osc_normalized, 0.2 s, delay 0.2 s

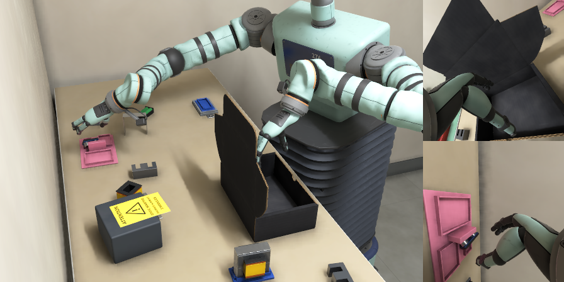R 696 -309 874, -3 -67 -74, 99 -11 6, 58, tips 13 4 105, 18 74 105, 3 75 105. L 480 184 931, 0 0 -100, -100 0 0, 81, tips 13 10 103, 18 -89 104, 3 -89 105. Base. Camera 1193 813 1542, -55 -65 -52, -76 65 -1

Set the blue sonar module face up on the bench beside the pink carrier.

[0.001, -0.026, -0.116, 0.075, -0.036, -0.004, -0.44, 0.000, 0.000, 0.000, 0.000, 0.000, 0.000, 0.000, 0.000, 0.000, 0.000, -0.002, 0.000, 0.000, 0.000, 0.000, -1.00, 0.000, 0.000, 0.000, 0.000, 0.000, 0.000, 0.000, 0.000, 0.000, 0.000, 0.000, 0.000]
